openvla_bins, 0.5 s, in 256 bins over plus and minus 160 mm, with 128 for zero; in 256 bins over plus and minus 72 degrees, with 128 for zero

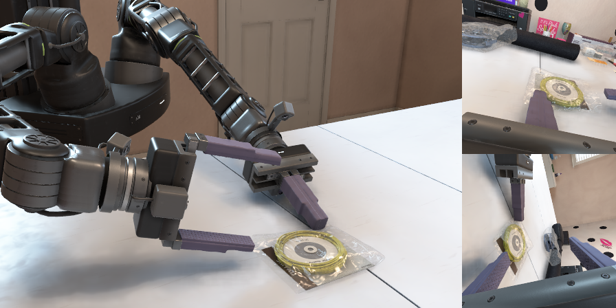R 31 60 644, 93 15 33, 25 -92 -29, 110. L 128 97 759, 40 62 -67, -91 15 -40, 0. Camera 388, 1 -93 -37

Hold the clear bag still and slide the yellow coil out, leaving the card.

129 128 129 128 128 128 255 131 121 140 128 127 127 0
